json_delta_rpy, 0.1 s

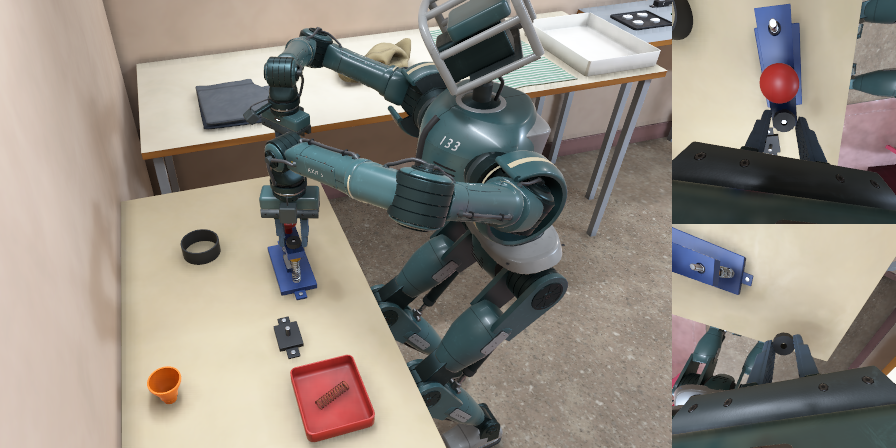R 405 -175 972, -1 0 -100, 54 -84 0, 27. L 454 71 931, -1 0 -100, -95 32 1, 35. Base. Camera 613 945 1691, -21 -74 -63, -96 28 -1

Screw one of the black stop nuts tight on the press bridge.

{"right": {"grip": 0.15}, "left": {"position": {"x": -0.3, "y": -0.3, "z": -0.7}, "rotation": {"roll": 0.0, "pitch": 0.0, "yaw": 3.8}}}
